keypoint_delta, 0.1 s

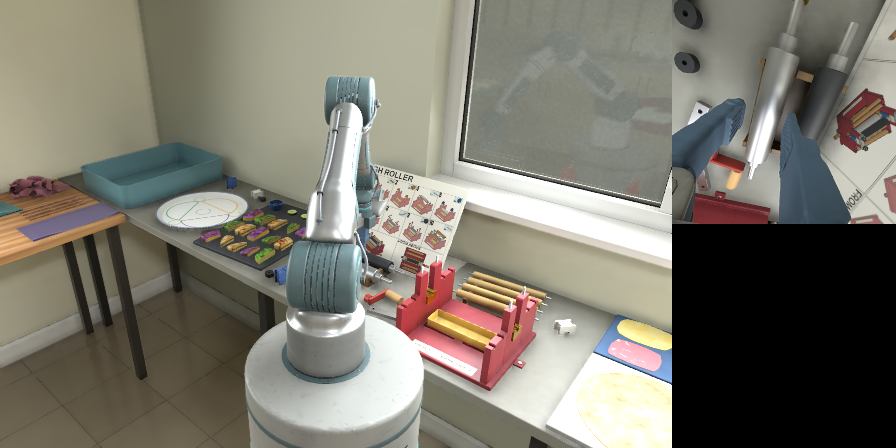R 71 769 1401, 0 100 -1, 65 0 76, 48. Base. Camera 838, 0 43 90, 100 0 0

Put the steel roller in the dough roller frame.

R500517499499499500500499500 B500500500
